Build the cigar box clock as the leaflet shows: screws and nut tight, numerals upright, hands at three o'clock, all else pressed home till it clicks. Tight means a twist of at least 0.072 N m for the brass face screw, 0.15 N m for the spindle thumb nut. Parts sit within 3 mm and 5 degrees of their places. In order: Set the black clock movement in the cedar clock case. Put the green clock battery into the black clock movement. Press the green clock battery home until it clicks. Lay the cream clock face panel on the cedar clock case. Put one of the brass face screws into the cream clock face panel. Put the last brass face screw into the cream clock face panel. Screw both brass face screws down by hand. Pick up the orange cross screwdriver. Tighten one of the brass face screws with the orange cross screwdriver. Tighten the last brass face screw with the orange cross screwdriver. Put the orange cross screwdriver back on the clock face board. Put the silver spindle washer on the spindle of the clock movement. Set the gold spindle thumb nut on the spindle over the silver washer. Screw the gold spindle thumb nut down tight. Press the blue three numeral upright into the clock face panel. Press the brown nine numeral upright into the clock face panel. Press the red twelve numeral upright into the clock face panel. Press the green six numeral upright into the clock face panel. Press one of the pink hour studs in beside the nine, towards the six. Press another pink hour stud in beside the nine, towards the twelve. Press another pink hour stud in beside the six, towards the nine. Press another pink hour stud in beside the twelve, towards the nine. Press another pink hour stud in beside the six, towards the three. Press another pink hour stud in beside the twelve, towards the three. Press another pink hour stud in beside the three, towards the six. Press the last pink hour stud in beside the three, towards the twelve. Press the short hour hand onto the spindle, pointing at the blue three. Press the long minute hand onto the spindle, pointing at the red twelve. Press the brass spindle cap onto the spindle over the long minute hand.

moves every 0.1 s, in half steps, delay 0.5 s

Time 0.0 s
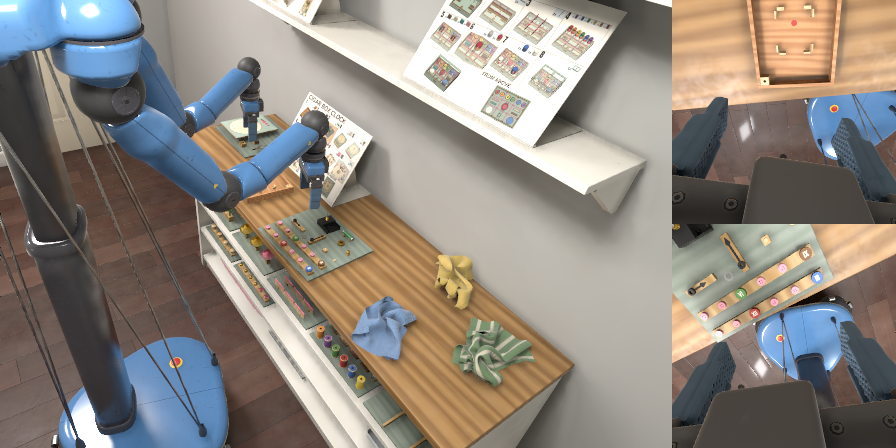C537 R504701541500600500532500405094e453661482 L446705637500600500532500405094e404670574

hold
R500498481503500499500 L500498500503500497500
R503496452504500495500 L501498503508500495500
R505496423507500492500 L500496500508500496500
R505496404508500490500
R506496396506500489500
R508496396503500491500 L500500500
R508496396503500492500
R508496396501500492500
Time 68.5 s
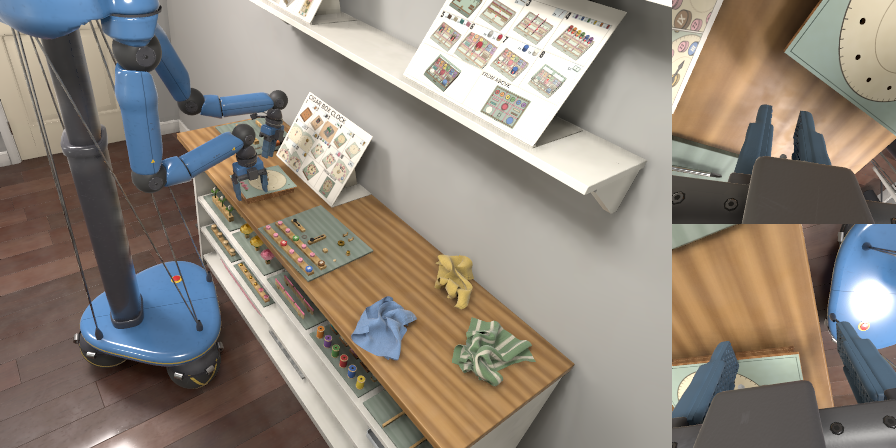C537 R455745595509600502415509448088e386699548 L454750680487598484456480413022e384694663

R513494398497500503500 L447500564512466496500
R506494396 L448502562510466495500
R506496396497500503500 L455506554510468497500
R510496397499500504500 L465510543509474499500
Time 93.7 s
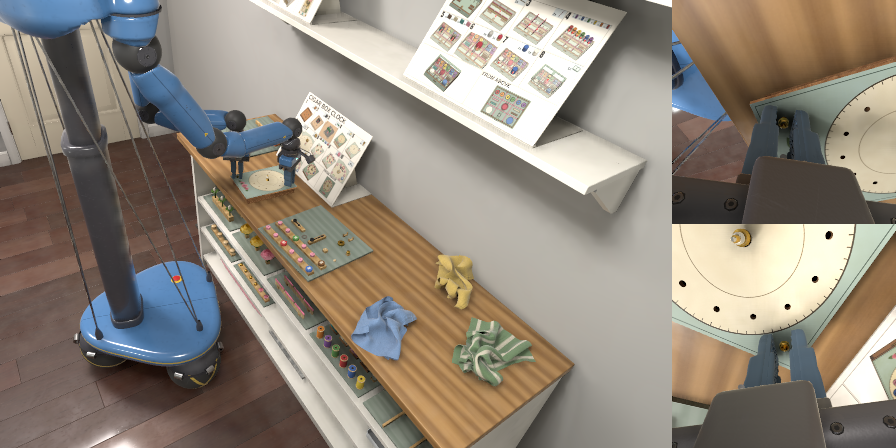C537 R483755637500600500515500599015e425687582 L433755641500600500597500524014e354699653

R500500500500498500500
hold
R500498500
L500498500
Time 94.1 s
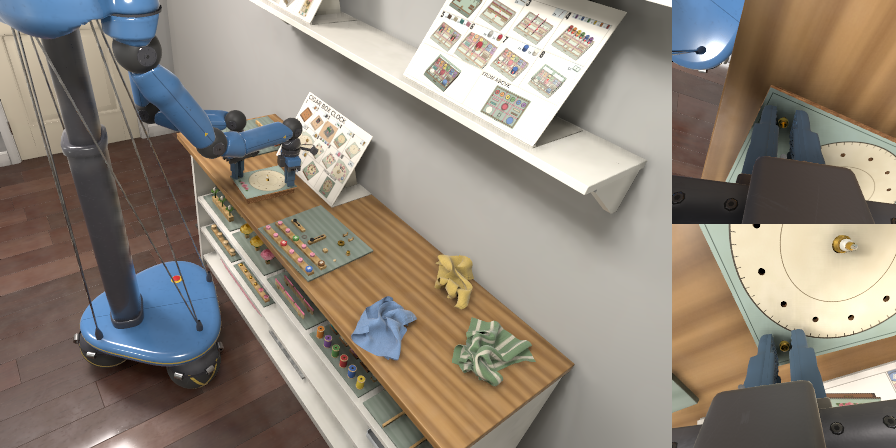C537 R483755637500600500452500588015e425687583 L433755641500600500562500578014e354699653

R499498497498500499500 L500496500
hold
hold
R500500500500500500485 L500500500500500500485
hold
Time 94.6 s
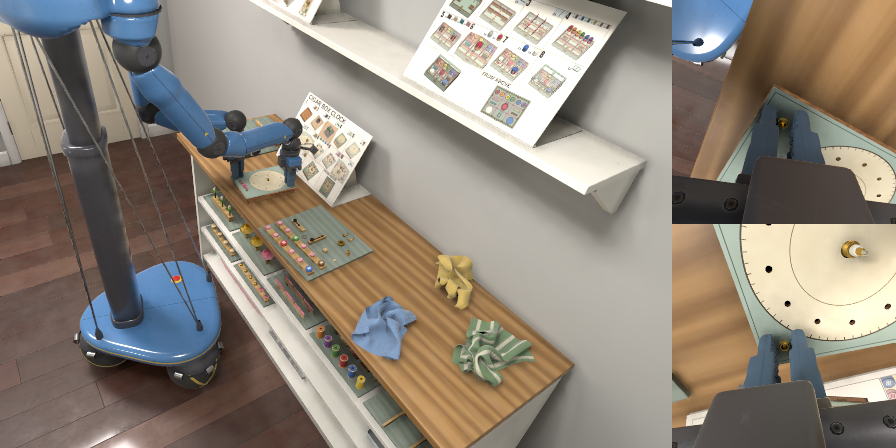C537 R483755637500600500452500588015e425687583 L433755641500600500562500578014e354699653

R500498500
hold
hold
hold
hold
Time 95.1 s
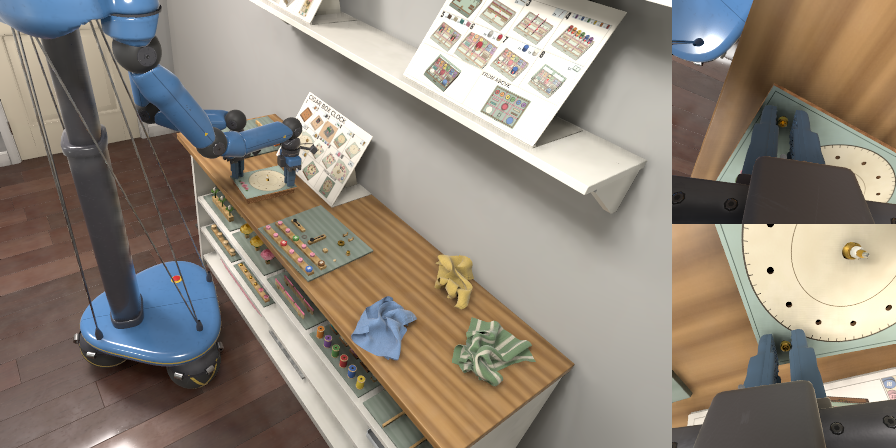C537 R483755636500600499452501588009e425687583 L433755641500600500562500578014e354699653

R500500500
R500502500500508500500 L500502500500506500500
R500502500500544500500 L500502500500544500500
R500502500501582498500 L500502500500582500500
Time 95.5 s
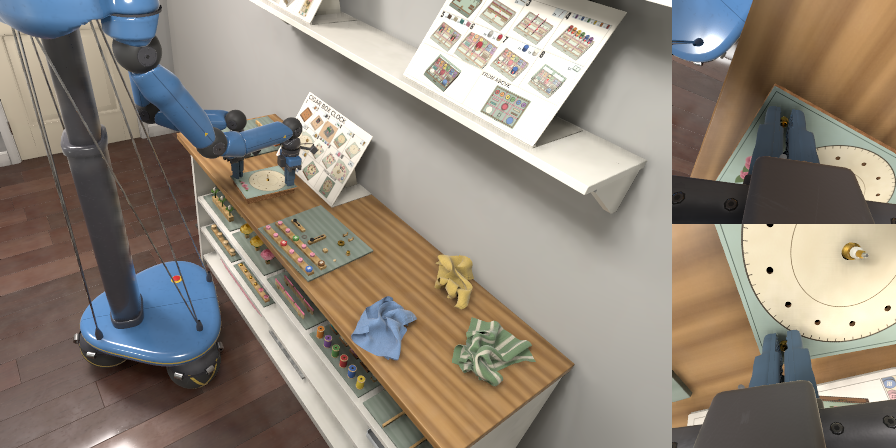C537 R483755636500600499452501588008e425687583 L433755641500600500562500578008e354699653

R500502500501598498500 L500502500500598500500
R500502500500600500500 L500502500500602500500
R500502500500602500500 L500502500500604500500
R500502500500602500500 L500502500500602500500
R500502500500602500500 L498502499500602500500
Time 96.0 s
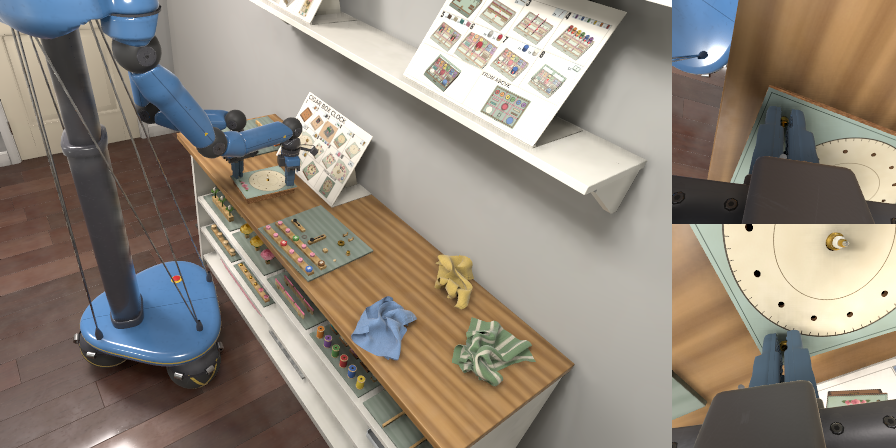C537 R483755636501600500492500600008e425687583 L433754641500600500589500546008e354699653

R500502500502602501500 L498502499500602500500
R500502500502602501500 L498502499500602500500
R500502500500602500500 L498502499501602503500
R500502500500602500500 L498502499501602503500
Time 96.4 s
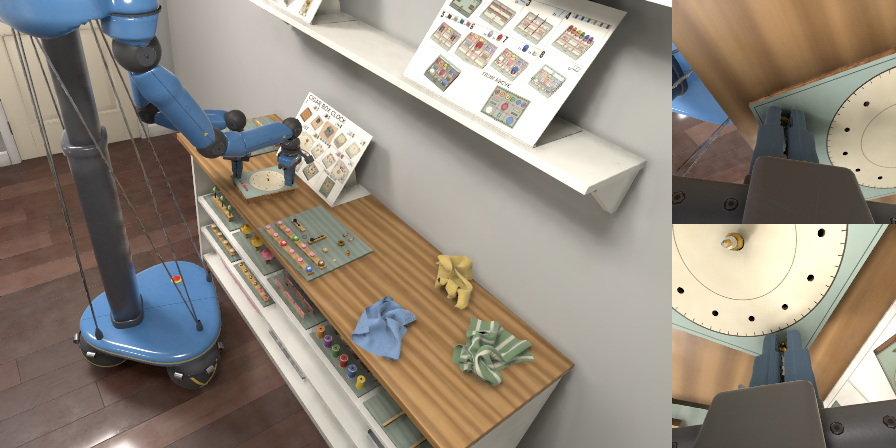C537 R483755637501600500557500582008e425687583 L433755641501600500598499480008e354699653

R498502499500602500500 L498502499500602500500
R498502499500602500500 L498502499500602500500
R498502499500602500500 L498502499500602500500
R498502499500602500500 L498502499500602500500
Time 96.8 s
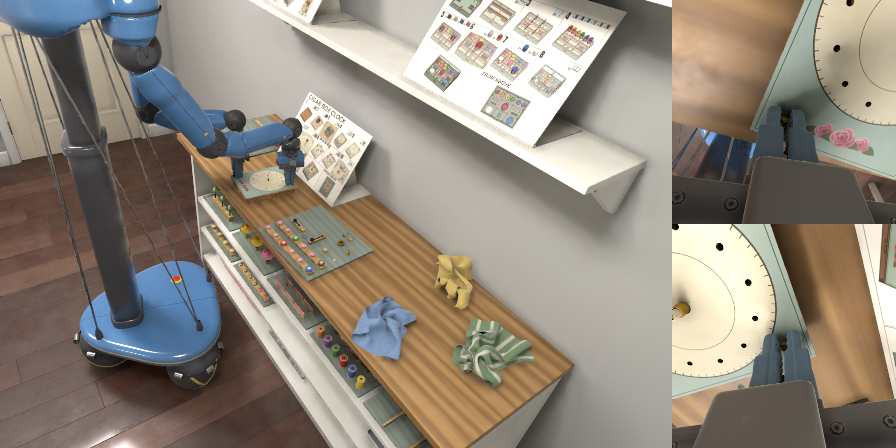C537 R483755637500600500598500517008e425687583 L433755641501600500554500416007e354699653

R498502499500602500500 L498502499502602501500
R498502499500602500500 L500502500502602501500
R498500499500602500500 L500502500499602502500
R498500499500602500500 L500502500500602500500
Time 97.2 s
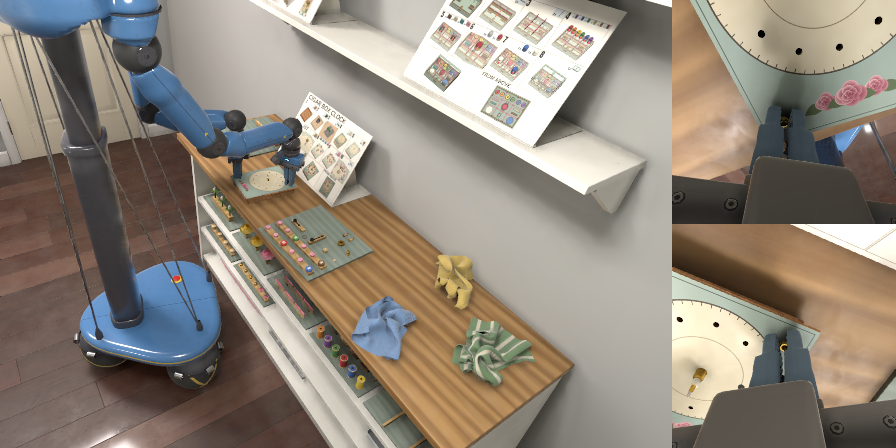C537 R483755637500600500582500443008e425687583 L433755641501600500479500402007e354699653

R498500499500602500500 L500502500500602500500
R498500499500602500500 L500502500500602500500
R498500499502600501500 L500502500500602500500
R498500499502600501500 L500502500500602500500
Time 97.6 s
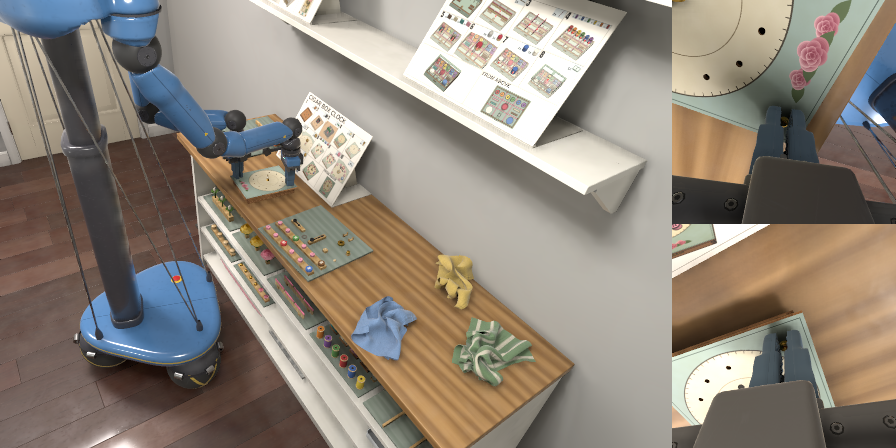C537 R483755636501600500517499402008e425687583 L433755641500600500416500445007e354699653

R498500499500602500500 L500502500500602500500
R500500500500602500500 L500502500501602498500
R500500500500602500500 L500502500501602498500
R500500500500602500500 L500502500500602500500
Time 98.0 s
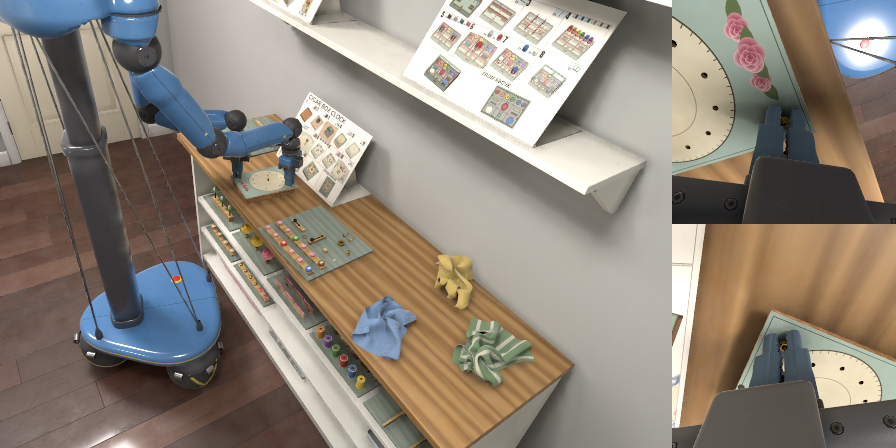C537 R483755636500600500443500418008e425687583 L433755641500600500402500521007e354699653

R500500500500596500514 L500502500500594500515
R500500500500558500508 L500502500500558500507
R500500500500518500500 L500502500500520500500
hold
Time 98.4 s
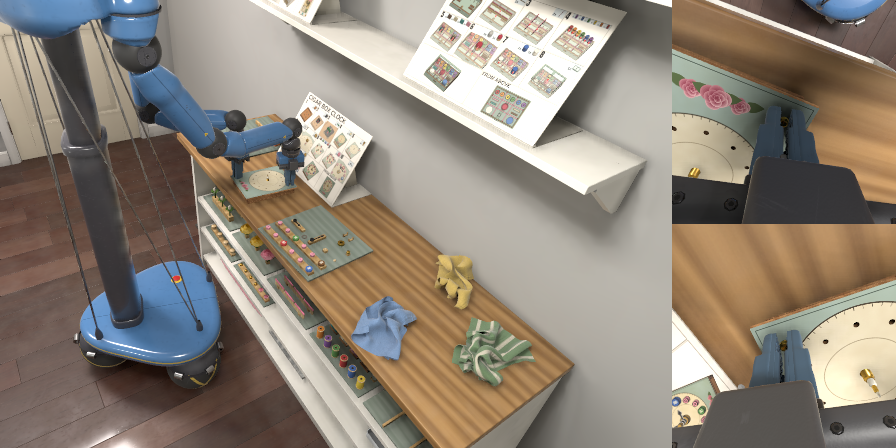C537 R483755636500600500400500492008e425687583 L433755641500600500454500589007e354699653

hold
L500500500
R500500500500494500500 L500498500500492500500
R500500500500458500500 L500498500500456500500
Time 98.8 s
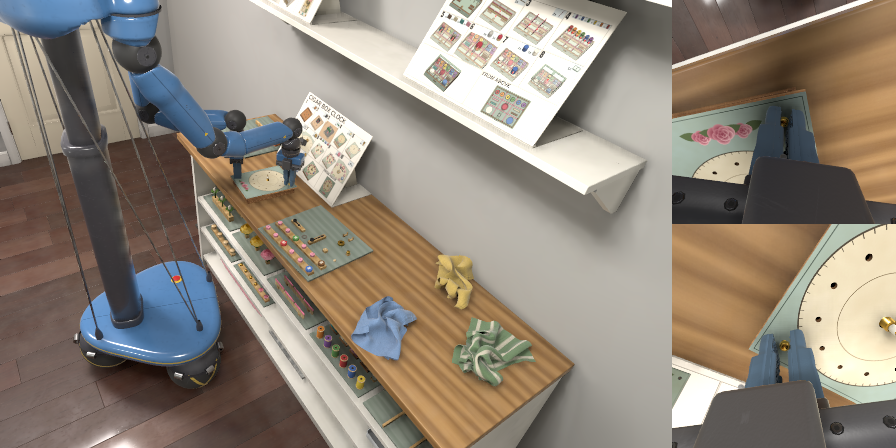C537 R483755636500600500404500528022e425687583 L433755641500600500489500599007e354699653

R500498500500418500500 L500500500500418500500
R500498500500400500500 L500500500500400500500
R498500499500398500500 L500500500500398500500
R498500499500398500500 L500498500500398500500
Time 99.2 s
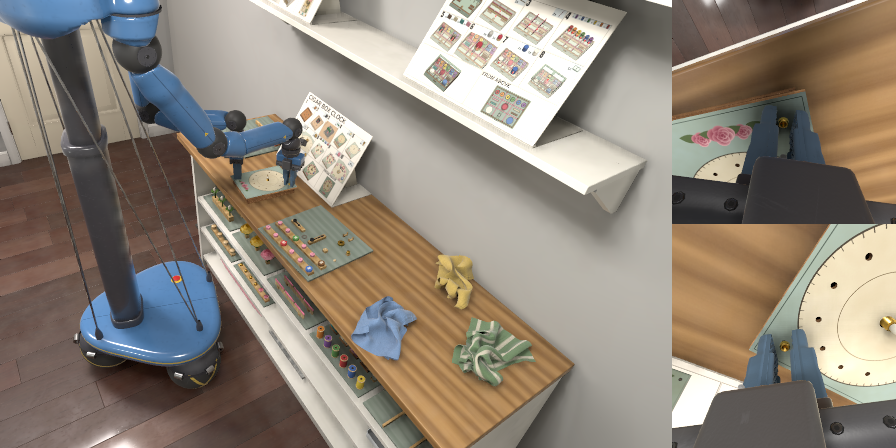C537 R483755636500600500403500526016e425687583 L433755641500600500486500599014e354699653

R500500500500398500500 L500498500500398500500
R500500500500398500500 L500500500500398500500
R500500500500398500500 L500500500500398500500
R500500500500398500500 L500500500500398500500
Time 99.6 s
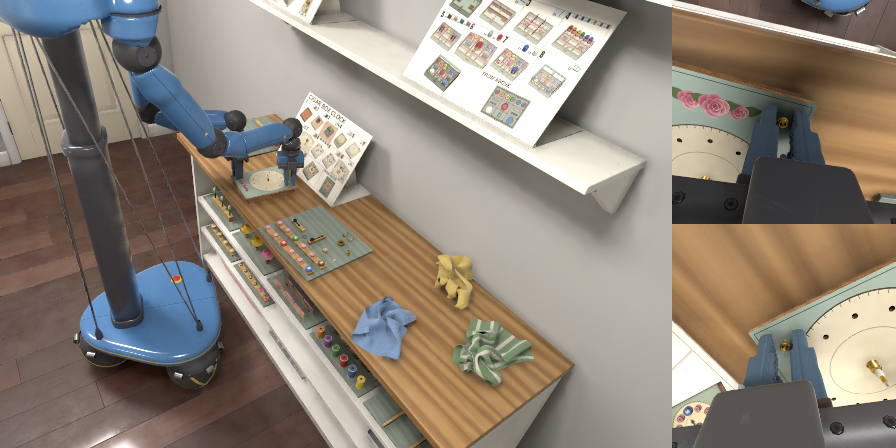C537 R483755636500600500409500458016e425687583 L433755641500600500426500567014e354699653

R500500500500398500500 L500500500500398500500
R500500500498398499500 L498500499500398500500
R500498500498398499500 L498500499500398500500
R500498500499398502500 L500500500500398500500
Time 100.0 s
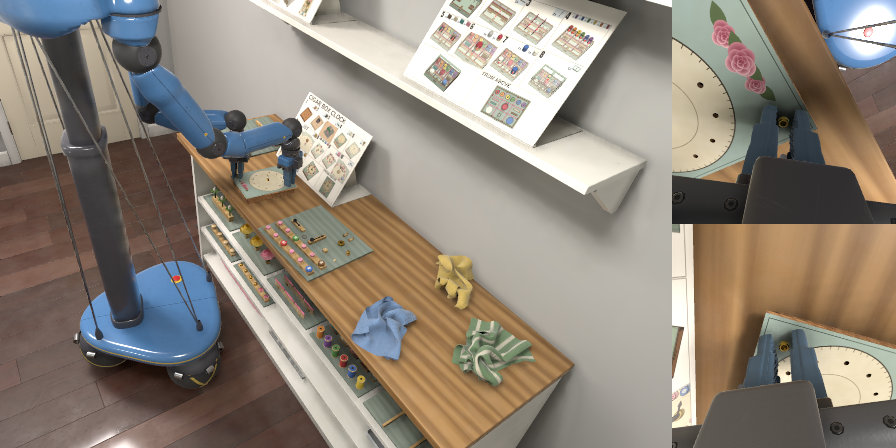C537 R483755636501600500466500406016e424687582 L433755641500600500400500495014e354699653

R500500500499398502500 L500500500500398500500
R500500500500398500500 L500498500500398500500
R500500500500398500500 L500498500500400500500
R498500499500398500500 L501500498498398499500
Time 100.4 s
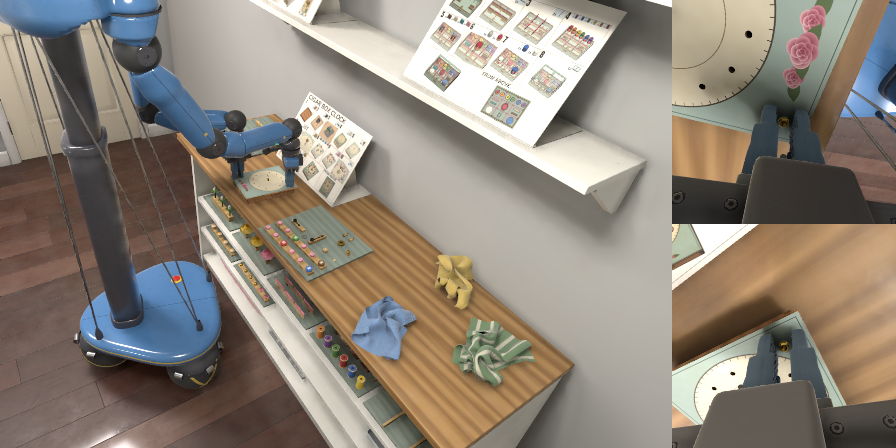C537 R483755636501600500551500414016e424687582 L433755641500600500441500419014e354699653

R500498500500398500500 L500500500498398499500
R500498500500398500500 L500500500500398500500
R500500500500398500500 L500500500500398500500
R500500500498400499500 L500500500500398500500
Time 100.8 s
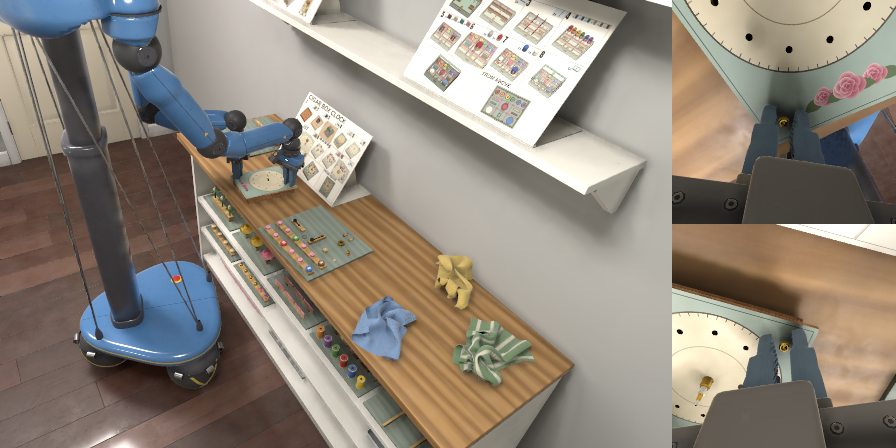C537 R483755636500600500594500466016e425687583 L433755641500600500505500400014e354699653

R500500500498398499500 L498498499500398500500
R500500500500398500500 L498498499500398500500
R498500499500398500500 L500500500500398500500
R498498499500398500500 L500500500500398500500
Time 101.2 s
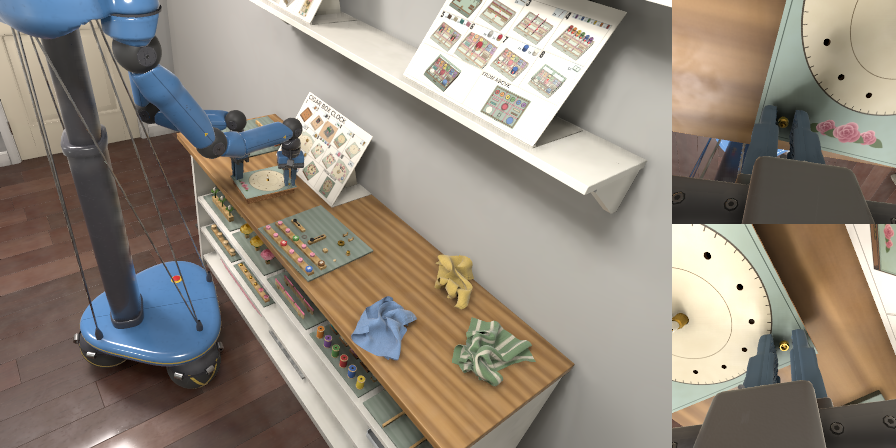C537 R483755636500600500590500543016e425687582 L433755641500600500574500433014e354699653

R500498500500398500500 L500500500500398500500
R500500500500398500500 L500500500500398500500
R500500500500406500500 L500500500500406500500
R500500500500442500500 L500498500500442500500
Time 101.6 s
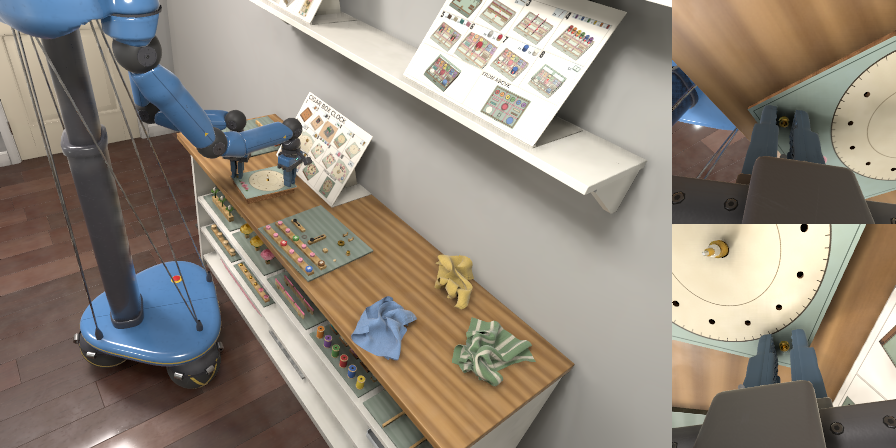C537 R483755636500600499524500597016e425687583 L433755641500600500599500515014e354699653

R500500500500480500500
L500500500501498498500
hold
L500500500500500500500
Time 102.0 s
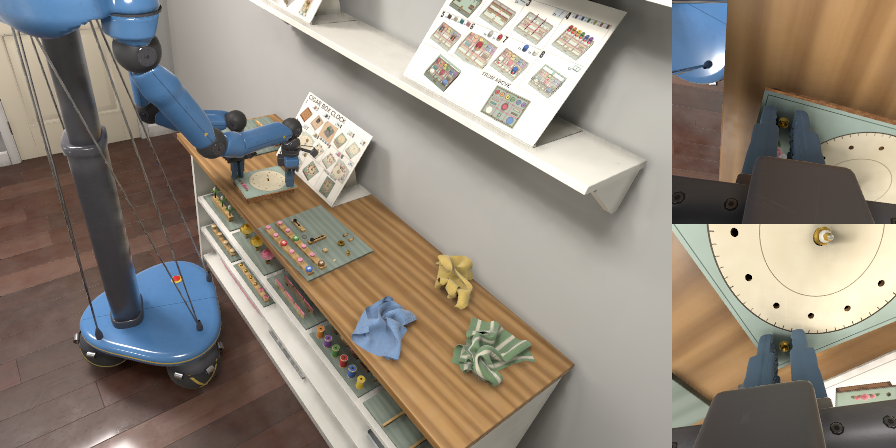C537 R483755636500600500455500589016e425687582 L433755641500600500565500576014e354699653

hold
R500498500
R501498498499500502485 L500498500499500502485
hold
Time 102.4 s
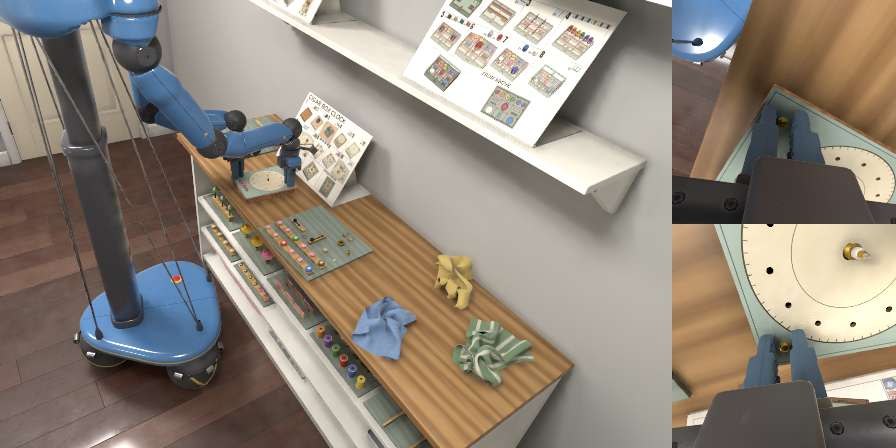C537 R483755636500600500452500588016e425687582 L433755641500600500562500579014e354699653

hold
hold
hold
hold
hold
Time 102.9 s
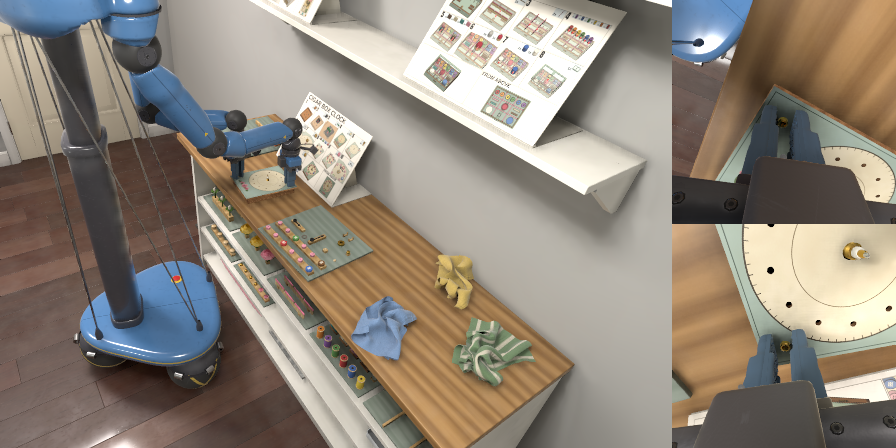C537 R483755636500600499452500588016e425687583 L433755641499600500562500579014e355699653

hold
R498502499500508500500 L500502500500508500500
R498502499500544500500 L500502500500544500500
R498502499500582500500 L500502500498582499500
